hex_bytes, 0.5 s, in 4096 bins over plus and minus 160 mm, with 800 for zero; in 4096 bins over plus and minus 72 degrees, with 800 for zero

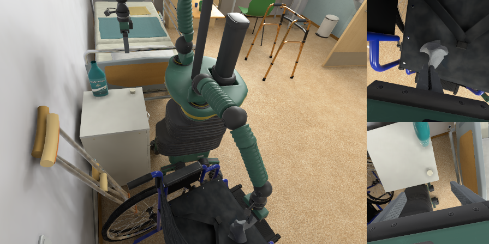R -269 625 1152, 0 100 0, -24 0 97, 110. L 420 1033 347, 8 99 -14, -48 17 86, 3. Base. Camera 1708, 7 73 68, 100 -10 0

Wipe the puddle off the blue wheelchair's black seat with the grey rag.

80080080080080080000078BA6B9258098087FFF32800800800
